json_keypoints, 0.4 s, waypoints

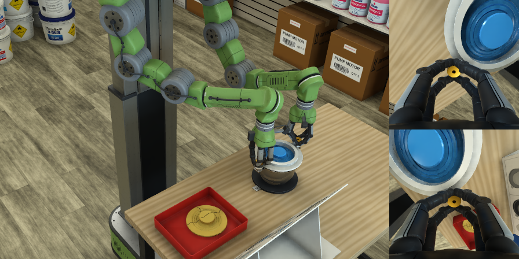R 520 42 975, -1 0 -100, 91 -41 0, 0, tips 19 -7 146, 18 5 146, -18 7 146, -18 -5 146. L 523 238 978, 0 0 -100, -75 -67 0, 0, tips 19 4 147, 18 -8 147, -18 -6 146, -18 6 146. Base. Camera 1319 -942 2049, -60 52 -60, 64 77 2
{"right": {"points": [521.1, 41.9, 1095.3, 511.4, 46.0, 975.4, 529.6, 37.7, 975.3], "thumb": [18.7, -6.7, 145.8], "index": [18.4, 5.4, 146.1], "middle": [-18.4, 7.2, 146.0], "ring": [-18.4, -5.0, 146.0]}, "left": {"points": [523.8, 237.8, 1097.7, 516.0, 231.5, 977.7, 530.9, 244.9, 977.7], "thumb": [19.0, 4.4, 147.0], "index": [18.4, -7.9, 147.1], "middle": [-18.4, -6.3, 146.2], "ring": [-18.4, 6.3, 146.5]}, "base": [0.0, 0.0, 0.000]}

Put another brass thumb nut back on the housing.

{"right": {"points": [520.4, 41.7, 1093.6, 511.6, 45.7, 973.6, 529.8, 37.5, 973.6], "thumb": [18.5, -0.6, 143.1], "index": [18.4, -4.2, 141.6], "middle": [-18.4, -1.2, 142.3], "ring": [-18.4, 3.7, 141.8]}, "left": {"points": [522.9, 237.4, 1094.7, 515.2, 231.2, 974.7, 530.1, 244.5, 974.7], "thumb": [18.6, -1.5, 144.4], "index": [18.4, 0.7, 143.7], "middle": [-18.4, -0.1, 143.1], "ring": [-18.4, -0.9, 143.3]}, "base": [-0.1, 0.2, 0.000]}
